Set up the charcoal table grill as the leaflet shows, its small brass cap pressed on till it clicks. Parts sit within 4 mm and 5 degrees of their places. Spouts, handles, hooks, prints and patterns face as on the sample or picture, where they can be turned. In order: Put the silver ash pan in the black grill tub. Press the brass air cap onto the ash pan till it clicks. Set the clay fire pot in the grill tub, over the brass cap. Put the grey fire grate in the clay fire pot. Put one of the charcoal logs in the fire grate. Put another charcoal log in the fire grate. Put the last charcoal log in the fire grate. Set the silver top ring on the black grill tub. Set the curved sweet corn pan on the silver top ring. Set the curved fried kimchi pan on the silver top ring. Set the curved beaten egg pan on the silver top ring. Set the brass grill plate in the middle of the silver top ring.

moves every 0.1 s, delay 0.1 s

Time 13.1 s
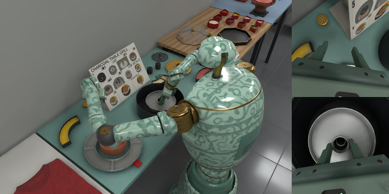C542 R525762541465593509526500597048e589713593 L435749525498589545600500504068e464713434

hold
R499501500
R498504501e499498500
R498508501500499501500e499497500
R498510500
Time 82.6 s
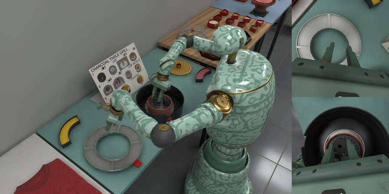C542 R517753533476593473423498563033e567702610 L456747477462592505511499599034e521692416

R500509499499500501500
R500508500
R501509500
R501509500
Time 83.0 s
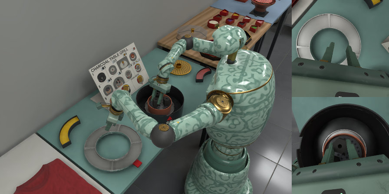C542 R517758533476593472423499563033e568705610 L456747477462592505511499599034e521692416

R501507500
R500505500
R501503500
R501501500
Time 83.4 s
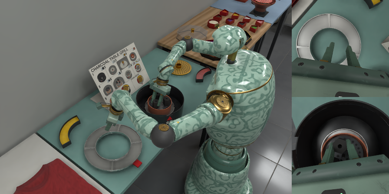C542 R517761533476593472423498563033e568706610 L456747477462592505511499599034e521692416

hold
hold
R501501500500500500516
hold
hold
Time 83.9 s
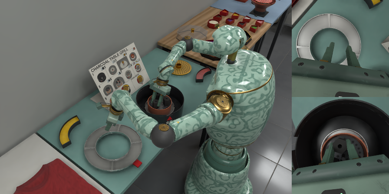C542 R517761533476593472422498563049e568707610 L456747476462592505511499599034e520692416

R500499500
hold
hold
R501495500 L505503503500502500500
R501490500 L510507507500504500500
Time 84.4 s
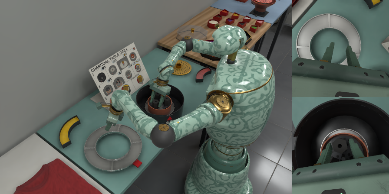C542 R517760533475593472422498563049e568706610 L456748477462592506512499599034e521693416

R501483500 L516512512500508500500
R501478502501501500500 L522517518500511500540
R502477510500504500500 L528521521499513499540e499502501
R503479519500508500500 L530522523500515499540
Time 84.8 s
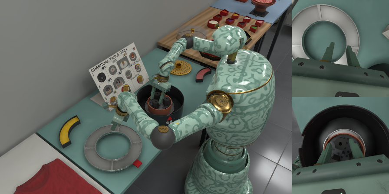C542 R518752535475593473424498565049e569701612 L465755484464593510527500596034e520694416

R504484529500513500500 L529521523500515499540
R505489535500516500500 L526520519500512499540
R506491539500517500500 L519514514500509499540
R507493541500518500500 L512508509500506499513
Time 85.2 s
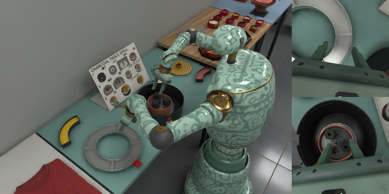C542 R520746549469593479441498581049e576697622 L476764493467593517545500589074e519697417

R506494541500518500500 L506504504
R506495541500518500500
R507496541500518500500
R507497541500518500500
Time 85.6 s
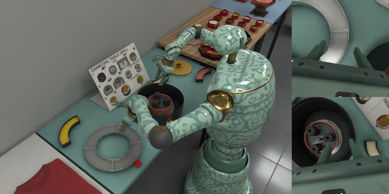C542 R522744566464592486463499593049e584696630 L478765494468593518547500588080e519697418

R507498542500518500500
R507499542500517500500
R507500542500518500500
R507501542501518500500
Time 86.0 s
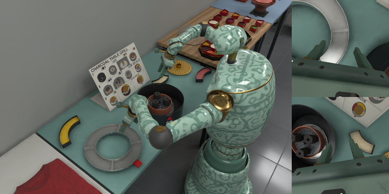C542 R525743585461592496489500599049e595696638 L478765494468593518547499588080e519697418

R507502542501518500500
R507502541500518500500
R507502541500518500500
R508503542500518500500
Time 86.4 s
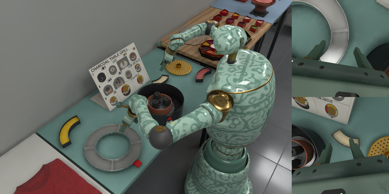C542 R528744603462592506517500599049e605697643 L478765494468593518547499588080e519697418

R508503540501517501500
R507503535501515500500
R505502526500511500500
R503502517500507500500
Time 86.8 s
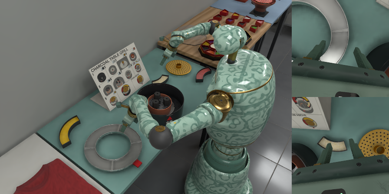C542 R531746621464592516542501591049e615698647 L478765494468593518547499588080e519697418

R502500508501504500500
hold
hold
hold
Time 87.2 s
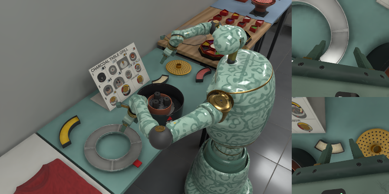C542 R532746623465592518545500589049e616698647 L478765494468593518547499588080e519697418

R500500500 L499503500
L497507501
L495511501
L495515502500501500500
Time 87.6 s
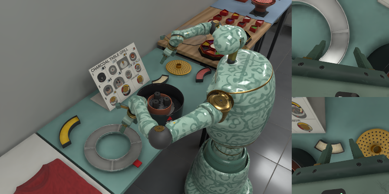C542 R532746623465592518545500589049e615698647 L476768494468593517547499588080e518698419

L496517502
L497517500
L499514500
L501511500
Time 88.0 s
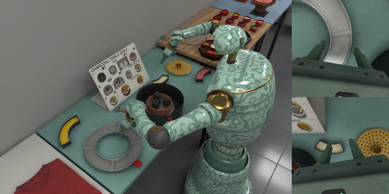C542 R532746623465592518545500589049e615698647 L475775495468593518548499588080e517701421

L501508500
L500505500
hold
hold
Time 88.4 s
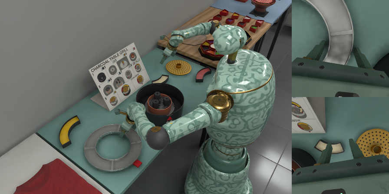C542 R532746623465592518545500589049e615698647 L475778495468593518548500588080e516702421

L501499500500500501460
L501499500500500500460
L500500499500500500460
L500499500500500500490
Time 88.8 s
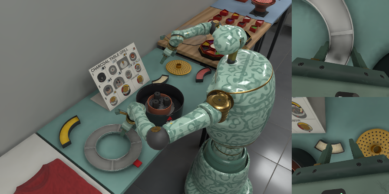C542 R532746623465592518545500589049e615698647 L475778495468593518548500588060e516702421

L500499500500500500490
L500499500500500500490
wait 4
L501495500
L502488501e501492497
Re501496500 L507477505500502501500e500488499
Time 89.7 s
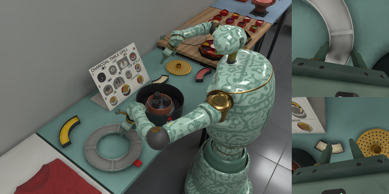C542 R531746623465592518545500589049e615698647 L475776495469593519548498588060e517701421

L513467510499504501500
L522460516498506501500
L528459521498507501500
L530460525499508501500
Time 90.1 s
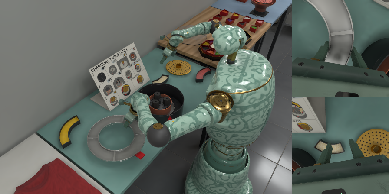C542 R532746623465592518545500589049e615697647 L484760502470593521554499584060e517695421

L532461526499508501500
L533463527499508501500
L535465528499509501500e493475523
L537469530499509501500
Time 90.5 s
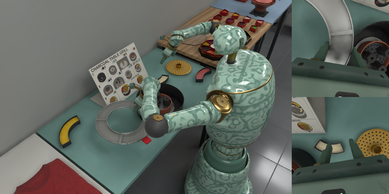C542 R532746623465592518545500589049e615697647 L498745514472593525564498577060e514686428

L538472531499508501500
L540478532499508501500
L541485533499509501500
L541493533499509501500
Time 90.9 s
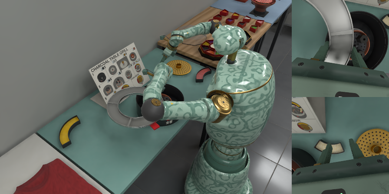C542 R532746623465592518545500589049e615697647 L513736526475593527571499571060e511680439

L540499533499508502500
L539505532499507502500
L539510531500508501500
L537514529500508501500
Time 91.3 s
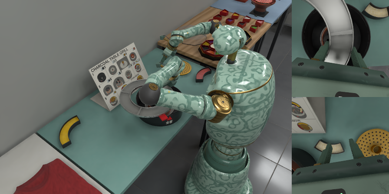C542 R532746623465592518545500589049e615697647 L531737541478593529578499562060e509677459

L534515528499507501500e505500549
L532516526499506501500
L529516523499506502500
L522512517499505502500
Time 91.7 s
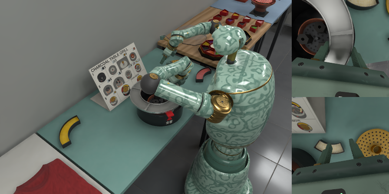C542 R532746623465592518545500589049e615697647 L547746554482593532585499553060e510680483

L514507510
L507503504500501501500
hold
hold
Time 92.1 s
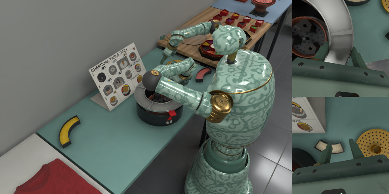C542 R532746623465592518545500589049e615697647 L550748557483593533586498551060e511681487

L500498500498500503500
hold
hold
L501501499
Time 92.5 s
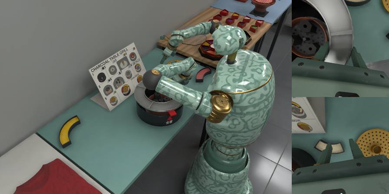C542 R532746623465592518545500589049e615697647 L550748557482593532586500551060e512681488

L501504499499501502500
L501507499498501502500
L500509499
L500509500
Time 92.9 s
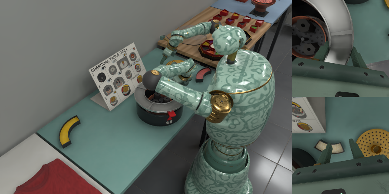C542 R532746623465592518545500589049e615697647 L551751557482593531587500550060e512682489

L500509499
L500508499
L500506499
L500504499
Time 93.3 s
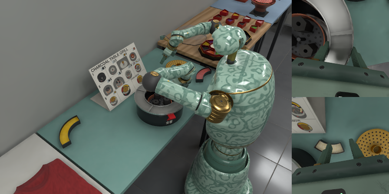C542 R532746623465592518545500589049e615697647 L550756557482593531587500550060e511685490

hold
L501500499
hold
hold
L500500499499500501521
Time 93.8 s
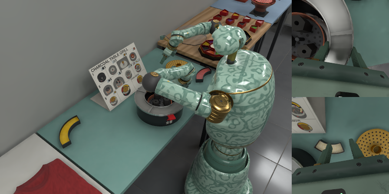C542 R532746623465592518545500589049e615697647 L550757557482593531587500550060e511686490

hold
hold
hold
hold
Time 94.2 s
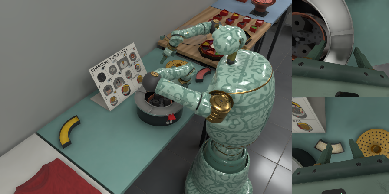C542 R532746623465592518545500589049e615697647 L550757557481593531587501550081e511686491

hold
R500500498500497500500 L500495500
R500502496499494499500 L500489500
R500505494499489499500 L500482499
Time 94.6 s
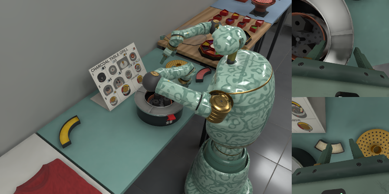C542 R532747623464592517542500591049e615698647 L550756557481593531587501550081e512685490

R499507492499485498500 L498477497501499500500
R499508490499483497500 L489477490501497500500
R499508489500482497500 L479481482500494500500
R500509489500481498500 L469487473500491500500
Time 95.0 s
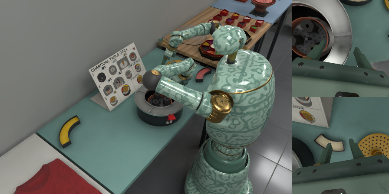C542 R531750619465593507520500598049e615699647 L547747554480593531585501553081e510679482

R500509490500481498523 L462491468500489500500
R500508490500481497500 L460494465500488500500
R499508490500481497500 L458495464500488501500
R500509490500482497500 L458495464500488501500e502500450
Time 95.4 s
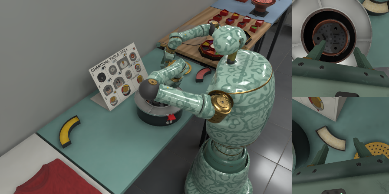C542 R531754615469595498490499600072e613701647 L530743540475593528575500566081e508679460

R500509491500482497500 L459496465500488501500e505500452
R500508491501482498500 L459497465500488501500e507503454
R500509490501481498500 L458498465500488501500e509505458
R500509491501481497500 L458499464500488501500
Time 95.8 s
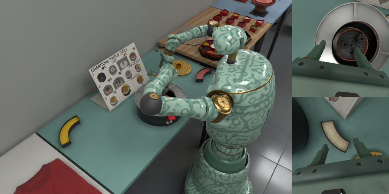C542 R530758611474596491466499594072e611701646 L513741526471593524563500577081e510680444

R500508491501482497500 L458499465500488501500
R501508491502483498500 L459500466500488501500
R501508493502484498500 L460501466500488501500
R500505495501488499500 L461502467500489501500
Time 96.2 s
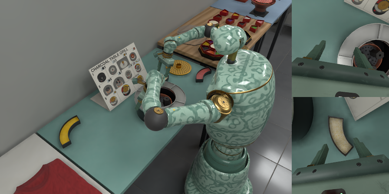C542 R530763607481597487439499579072e606702644 L493741509466592518546500589081e516685425

R500503496500492499500 L462502468500489501500
L463502468500489501500
L464503469499490501500e506503489
L465504470499490501500e505501492
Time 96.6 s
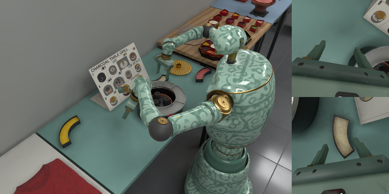C542 R530764605484598486431499572072e604702643 L475743494463592512531500595081e520688418

L466503471500490501500
L467503472500490501500
L470503474500491501500
L478502481500493501500
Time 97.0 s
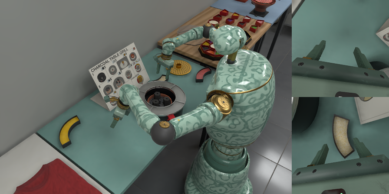C542 R530764605484598486431499572072e604702643 L460745481461592506516500599081e521690416

L487501489500496501500
L494500495
hold
hold
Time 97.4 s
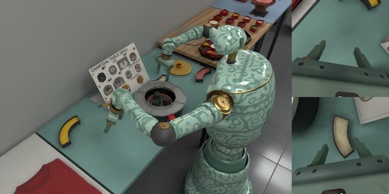C542 R530764605484598486431499572072e604702643 L455745477460592505511500599081e521690416

hold
hold
R500503499
R499508499
R498513499501500500500
